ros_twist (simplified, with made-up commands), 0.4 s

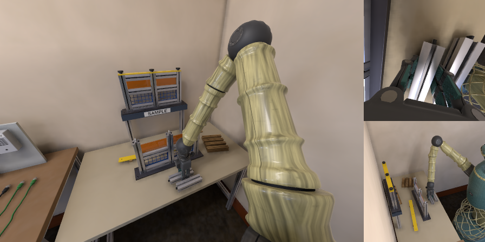R 533 -303 24, 0 0 -100, -99 12 0, 38. Base. Head -31 30. Camera 128 -47 679, 74 -44 -50, -51 -86 0

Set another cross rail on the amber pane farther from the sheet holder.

twist: {linear: {x: 0.002, y: 0.001, z: 0.017}, angular: {x: 0.00, y: 0.00, z: 0.00}}
gripper: {position: 0.027}
cmd_vel: {linear: {x: 0.000, y: 0.000}, angular: {z: 0.000}}
head: {pan: 0.00, tilt: 0.00}
